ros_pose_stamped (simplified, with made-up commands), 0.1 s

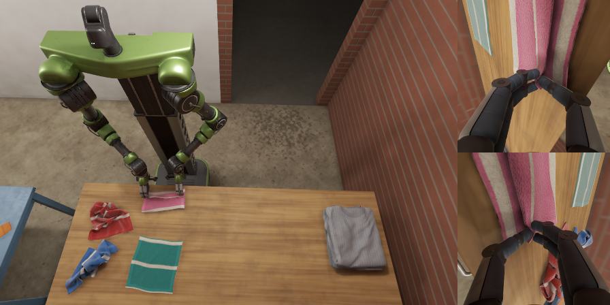R 307 -92 813, 72 3 -69, 69 3 72, 0, tips 0 -11 144, 12 4 147, -12 4 146. L 289 123 813, 72 3 -69, -69 -3 -72, 0, tips 0 15 143, 12 1 145, -12 2 145. Base. Camera 750 427 2293, -46 0 -89, -2 100 0
right_pose: {position: {x: 0.3066, y: -0.0921, z: 0.8133}, orientation: {x: 0.638, y: 0.663, z: 0.283, w: 0.270}}
right_gripper: {position: 0.0000}
right_thumb: {thumb_x: 0.0000, thumb_y: -0.0105, thumb_z: 0.1440}
right_index: {index_x: 0.0115, index_y: 0.0043, index_z: 0.1471}
right_middle: {middle_x: -0.0115, middle_y: 0.0043, middle_z: 0.1465}
left_pose: {position: {x: 0.2889, y: 0.1229, z: 0.8132}, orientation: {x: -0.664, y: 0.638, z: -0.272, w: 0.281}}
left_gripper: {position: 0.0000}
left_thumb: {thumb_x: 0.0000, thumb_y: 0.0152, thumb_z: 0.1428}
left_index: {index_x: 0.0115, index_y: 0.0006, index_z: 0.1448}
left_middle: {middle_x: -0.0115, middle_y: 0.0022, middle_z: 0.1450}
base: {forward: 0.0000, left: 0.0000, turn_left: 0.000}

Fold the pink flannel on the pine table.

right_pose: {position: {x: 0.3068, y: -0.0923, z: 0.8133}, orientation: {x: 0.638, y: 0.663, z: 0.283, w: 0.270}}
right_thumb: {thumb_x: 0.0000, thumb_y: -0.0086, thumb_z: 0.1420}
right_index: {index_x: 0.0115, index_y: 0.0063, index_z: 0.1441}
right_middle: {middle_x: -0.0115, middle_y: 0.0073, middle_z: 0.1445}
left_pose: {position: {x: 0.2890, y: 0.1230, z: 0.8132}, orientation: {x: -0.664, y: 0.638, z: -0.272, w: 0.281}}
left_thumb: {thumb_x: 0.0000, thumb_y: 0.0112, thumb_z: 0.1428}
left_index: {index_x: 0.0115, index_y: -0.0064, index_z: 0.1448}
left_middle: {middle_x: -0.0115, middle_y: -0.0058, middle_z: 0.1450}
